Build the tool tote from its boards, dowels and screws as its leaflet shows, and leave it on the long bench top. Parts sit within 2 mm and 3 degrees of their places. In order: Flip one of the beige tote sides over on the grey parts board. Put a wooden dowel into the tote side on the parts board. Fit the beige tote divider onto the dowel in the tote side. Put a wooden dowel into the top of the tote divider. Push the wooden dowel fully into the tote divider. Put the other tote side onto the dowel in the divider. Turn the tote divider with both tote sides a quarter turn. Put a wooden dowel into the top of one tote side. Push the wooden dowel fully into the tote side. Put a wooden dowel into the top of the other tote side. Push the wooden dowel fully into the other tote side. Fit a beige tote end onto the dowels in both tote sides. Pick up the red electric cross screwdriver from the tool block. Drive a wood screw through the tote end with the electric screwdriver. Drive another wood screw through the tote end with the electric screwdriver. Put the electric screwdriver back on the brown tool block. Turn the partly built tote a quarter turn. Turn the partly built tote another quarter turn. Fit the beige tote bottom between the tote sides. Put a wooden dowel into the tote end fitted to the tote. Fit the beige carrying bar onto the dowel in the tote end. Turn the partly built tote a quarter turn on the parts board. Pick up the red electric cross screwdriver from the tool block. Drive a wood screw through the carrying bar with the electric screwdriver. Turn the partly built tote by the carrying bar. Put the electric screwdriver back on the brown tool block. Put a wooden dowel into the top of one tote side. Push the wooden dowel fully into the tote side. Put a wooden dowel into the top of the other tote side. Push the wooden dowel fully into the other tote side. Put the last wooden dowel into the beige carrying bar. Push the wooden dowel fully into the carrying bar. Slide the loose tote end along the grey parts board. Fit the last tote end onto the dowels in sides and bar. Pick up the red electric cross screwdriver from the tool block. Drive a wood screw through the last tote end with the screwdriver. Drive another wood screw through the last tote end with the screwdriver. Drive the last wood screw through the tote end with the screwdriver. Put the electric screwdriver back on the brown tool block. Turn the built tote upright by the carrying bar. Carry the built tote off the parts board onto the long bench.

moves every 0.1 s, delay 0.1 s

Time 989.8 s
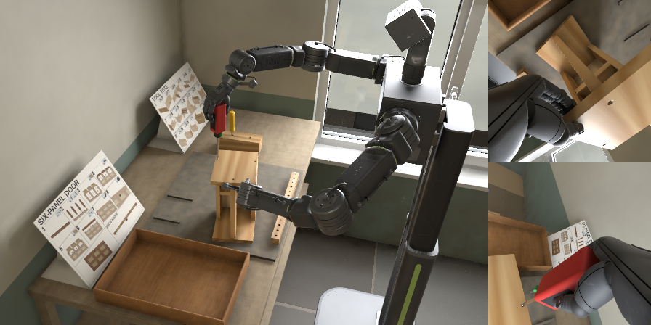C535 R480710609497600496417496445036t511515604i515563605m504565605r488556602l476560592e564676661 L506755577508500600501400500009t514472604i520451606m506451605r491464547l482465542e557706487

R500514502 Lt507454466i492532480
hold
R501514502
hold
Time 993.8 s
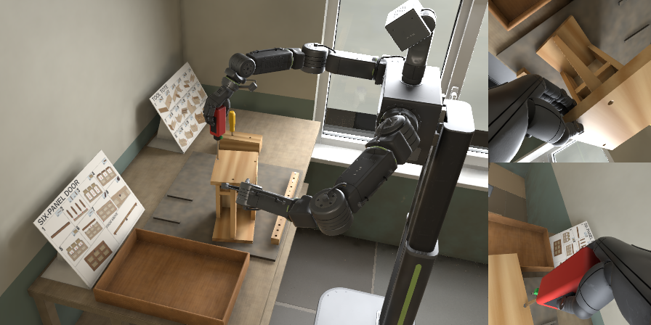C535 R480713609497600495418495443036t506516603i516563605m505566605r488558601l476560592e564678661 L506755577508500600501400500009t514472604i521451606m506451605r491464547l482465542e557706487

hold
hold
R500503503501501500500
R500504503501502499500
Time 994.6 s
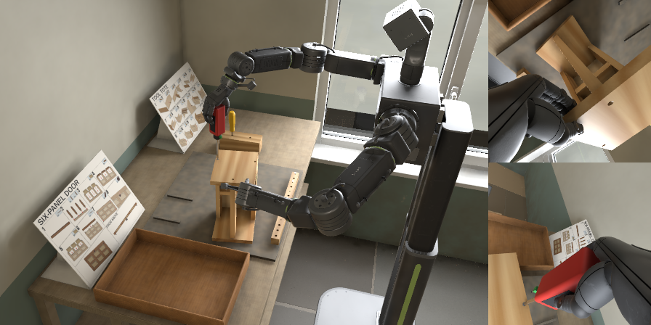C535 R480711610498600496417496445036t510515604i515563605m504566605r488556601l476560592e564678662 L505755577508500600500400500009t513473604i521451606m506451605r491464547l482465542e557706487

R535467520501503500500t507547476r502501500
R545472526501504500500t506547476r501503501e523482546
R554481532500504499500
R558488535500504499500t506547476r502501500
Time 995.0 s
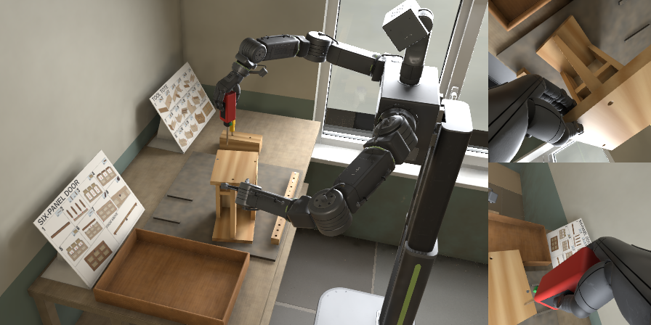C535 R491701616497600497415497448036t510515604i515563605m504565605r488556602l476560592e569672673 L505755577508500600500400500009t513473604i521451606m506451605r491464547l482465542e558706487

R561493536500504499500
R561497537500504499500
R562497537500504499500t506547476r502497499
R562497537500504499500e548499543
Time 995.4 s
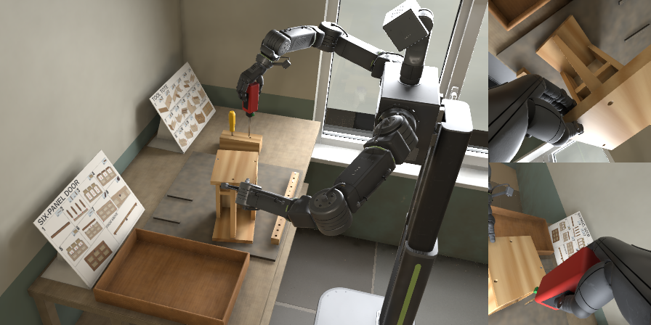C535 R511699628498600497412497452036t509516604i515563605m504566605r488557602l476560592e582670692 L505755577508500600500400500009t513473604i521451606m506451605r491464547l482465542e558706487

R562497537501504499500
R561498536501505499500
R559501535500504499500 Lt508454466i492533479
R554506534500504499500t506547476r502496499
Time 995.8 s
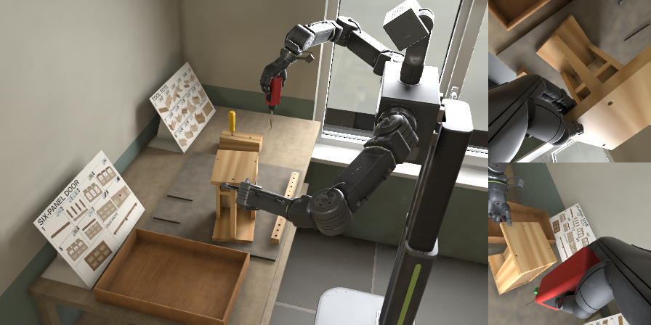C535 R529699639498600498410497456036t508516603i515563605m504566605r488557602l476560592e600670706 L506755577508500600500400500009t513473604i521451606m506451605r491464547l482465542e558706487

R544518530500503499500
R532531524
R519547518501502499500
R509558514
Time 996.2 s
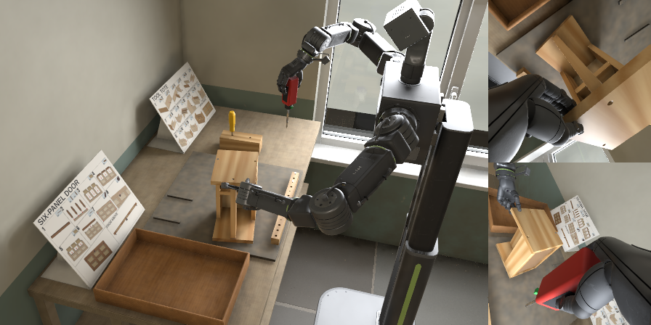C535 R545706650498600498408497460036t507516603i515563605m504566605r487557602l476560592e617675714 L506755577508500600500400500009t513473604i520451606m506451605r491464547l482465542e558706487

R505564512t506546477e514522505
R506566510e513522503
R510566508e511519502
R514566507500501500500
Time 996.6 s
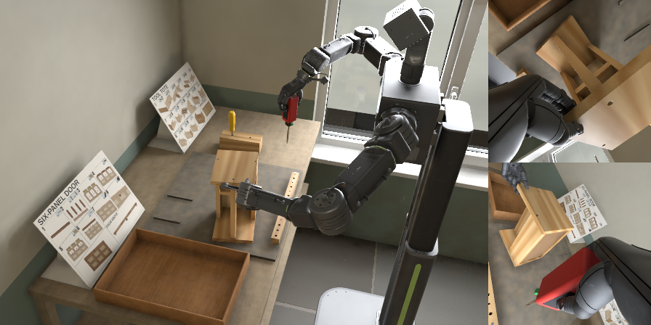C535 R547728654498600499408498461036t506516603i515563605m504566606r487558602l476560592e623682716 L505755577508500600500400500009t513473604i520451606m506451605r491464547l482465542e558706487

R518565505r503494498
R520562503500501500500
R520558501
R518551500t507546477r503492498
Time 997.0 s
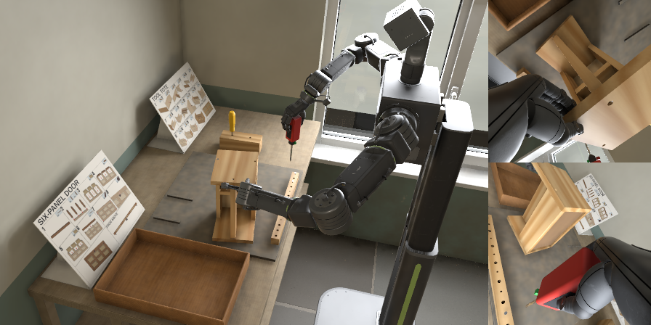C535 R552751656499600498407498462036t506516603i515563605m504566606r487558602l476560592e627690716 L506755577508500600500400500009t513473604i520451606m506451605r491464547l482465542e558706487

R513542500
R508533500
R504523500r503493498
R502514500
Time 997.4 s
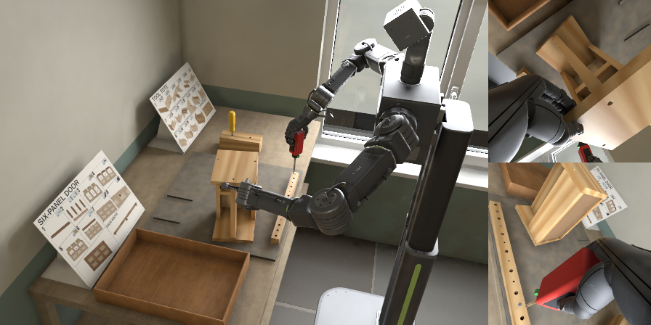C535 R556766656499600499407498462036t506516603i515562605m504566606r487558602l476560592e629696715 L506755577508500600500400500009t513473604i520451606m506451605r491464547l482465542e557706487

R502506500
hold
hold
hold
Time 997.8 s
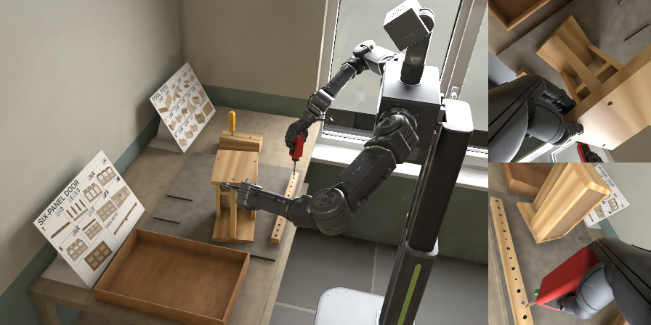C535 R556769656499600499407498462036t506516603i515562605m504566606r487558602l476560592e628698715 L506755577508500600500400500009t513473604i520451606m506451605r491464547l482465542e557706487

hold
hold
R500499499
hold
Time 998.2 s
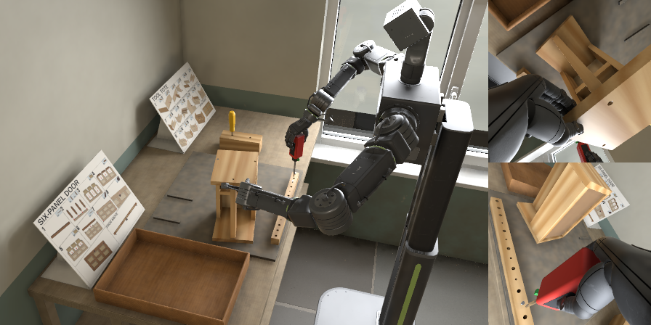C535 R556769656499600499407498462036t506516603i515562605m504566606r487558602l476560592e628698715 L506755577508500600500400500009t513473604i520451606m506451605r491464547l482465542e557706487

R500499499
hold
hold
R501500499
R501502499498500501500
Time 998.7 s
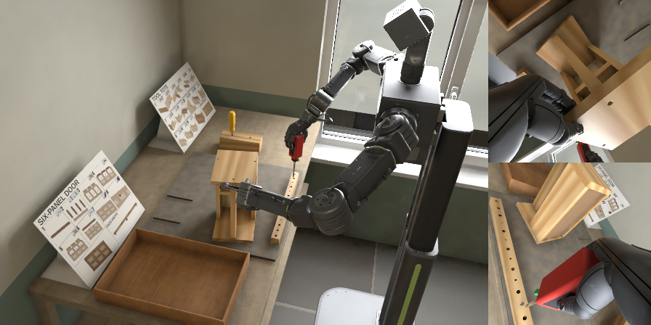C535 R556769655499600499407498462036t506516603i515562605m504566606r487558602l476560592e628698715 L506755577508500600500400500009t513473604i520451606m506451605r491464547l482465542e557706487

R501504499
R501506500497500501500
R501506500
R501506500498500501500
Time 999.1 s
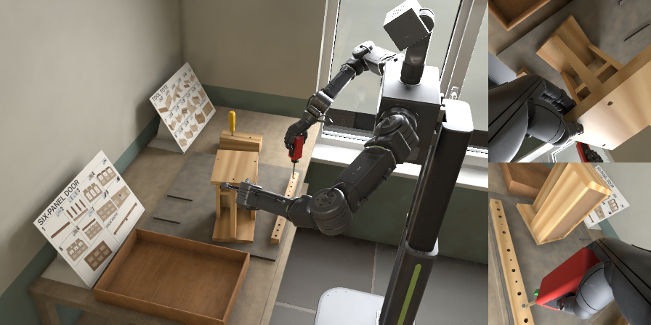C535 R556770655498600496407497462036t506516603i515562605m504566606r487558602l476560592e628699715 L506755577508500600500400500009t513473604i520451606m506451605r491464547l482465542e557706487

R502506499
R502505500
R502506500
R501507500
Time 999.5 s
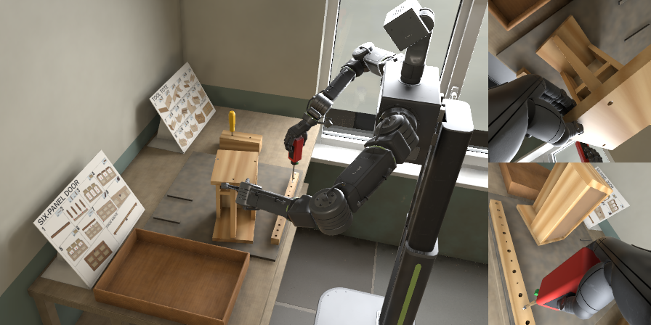C535 R555772655497600495408495462036t505516603i515562605m504566606r487558602l476560592e628700715 L506755577508500600500400500009t513473604i520451606m506451605r491464547l482465542e557706487

R501507501
R501508501
hold
hold
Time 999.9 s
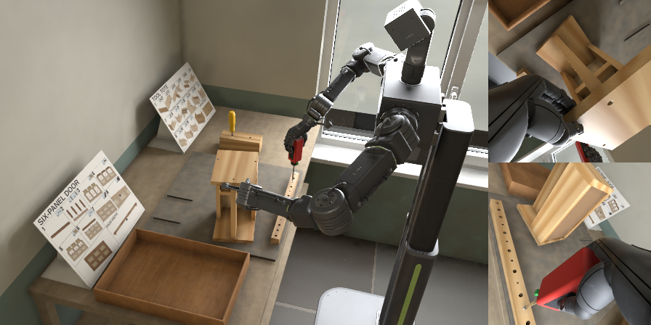C535 R555773655497600495408495462036t505516603i515562605m504566605r487558602l476560592e627700714 L506755577508500600500400500009t513473604i520451606m506451605r491464547l482465542e557706487

R502506502t513547477m500481494
hold
hold
hold
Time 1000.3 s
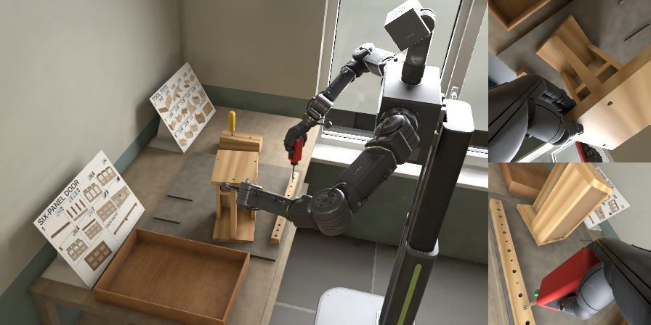C535 R555773655497600495408495462036t506515603i515562605m504566605r488557602l476560592e627700714 L506755577508500600500400500009t513473604i520451606m506451605r491464547l482465542e557706487

R502506501499501499500
Rt511547476r502495499
hold
hold
